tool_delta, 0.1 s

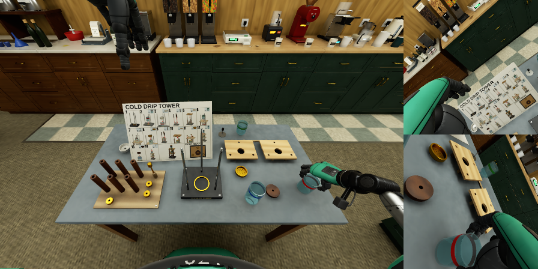R 464 575 286, 23 96 13, -51 0 86, 55, tips 15 11 124, 24 81 126, 6 81 125, -9 40 66, -21 39 60. L -143 100 341, -1 100 0, 0 0 -100, 96, tips 15 12 123, 21 -106 124, 4 -106 125, -13 -107 122, -28 -104 102. Base. Head 0 43. Camera 1389, 0 72 70, 100 0 0

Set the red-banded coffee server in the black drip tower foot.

R500500500500500500483t500514498i499496499m500493498r500500498l500500498 L500500500 B500500500 E499499
